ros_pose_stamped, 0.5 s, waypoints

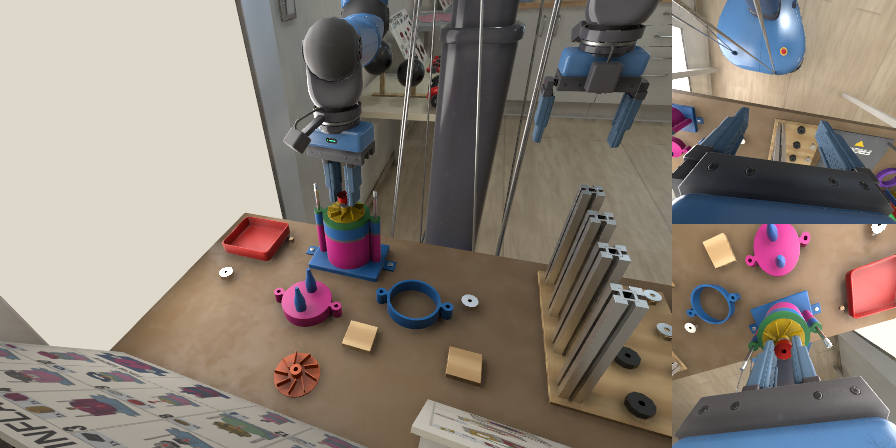R 368 -167 148, 0 0 -100, -14 -99 0, 23. L 213 171 213, 0 0 -100, 0 100 0, 94. Base. Camera 830 22 462, -73 -33 -60, -36 93 -8
right_pose: {position: {x: 0.3679, y: -0.1673, z: 0.1481}, orientation: {x: -0.998, y: 0.068, z: 0.001, w: 0.002}}
right_gripper: {position: 0.0234}
left_pose: {position: {x: 0.2125, y: 0.1709, z: 0.2128}, orientation: {x: 0.000, y: -1.000, z: 0.000, w: 0.000}}
left_gripper: {position: 0.0940}
base: {forward: 0.0000, left: 0.0000, turn_left: 0.000}

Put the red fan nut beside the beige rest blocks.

right_pose: {position: {x: 0.3679, y: -0.1672, z: 0.1502}, orientation: {x: -1.000, y: 0.026, z: 0.001, w: 0.001}}
right_gripper: {position: 0.0194}
